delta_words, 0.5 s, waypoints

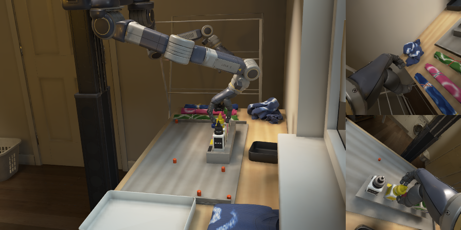R 167 521 1473, -1 100 0, -94 -1 33, 37, tips 15 21 125, 24 73 126, 6 73 126, -10 40 66, -21 39 60. L 268 447 2052, 0 100 0, -89 0 47, 60, tips 15 -9 125, 24 -84 125, 7 -84 125, -10 -40 66, -22 -39 60. Base. Camera 674, -2 32 95, 100 5 0

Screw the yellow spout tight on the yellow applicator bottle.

R left 1 up 1 near 2 cw 1 close 27t501511498i500489499m500489500r500500500l501500499 L right 0 open 1t500500500i500500500m500500500r500500500l500500500
